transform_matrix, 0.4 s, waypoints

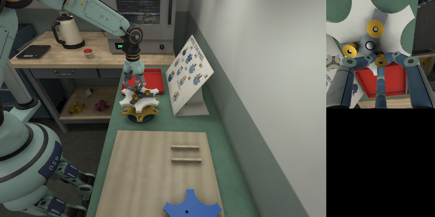R 419 300 145, 0 -1 -100, -82 58 -1, 21, tips 0 -18 146, 18 9 146, -15 9 145. Base. Camera 539 -347 631, 2 72 -70, 100 0 3
matrix: -0.577 -0.817 0.000 0.419 -0.817 0.577 -0.010 0.300 0.008 -0.006 -1.000 0.145; gripper: 0.021; thumb: 0.000 -0.018 0.146; index: 0.018 0.009 0.146; middle: -0.015 0.009 0.145
base: 0.000 0.000 0.000

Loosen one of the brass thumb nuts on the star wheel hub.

matrix: 0.141 -0.990 -0.001 0.419 -0.990 -0.141 -0.007 0.300 0.007 0.002 -1.000 0.146; gripper: 0.023; thumb: 0.000 -0.020 0.146; index: 0.020 0.010 0.146; middle: -0.017 0.011 0.145
